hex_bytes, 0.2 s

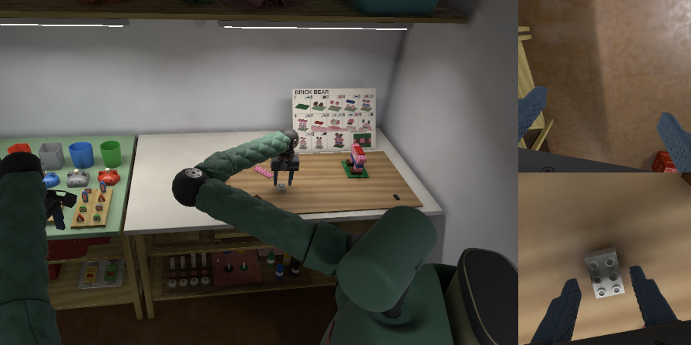R 155 1021 1366, 0 100 0, -100 0 -8, 50. L -474 745 713, 0 100 0, -18 0 -98, 110. Base. Camera 1071, 3 58 81, 100 -6 0

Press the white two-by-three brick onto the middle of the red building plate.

7F68098A98008008008C8800800800800800800000800800800
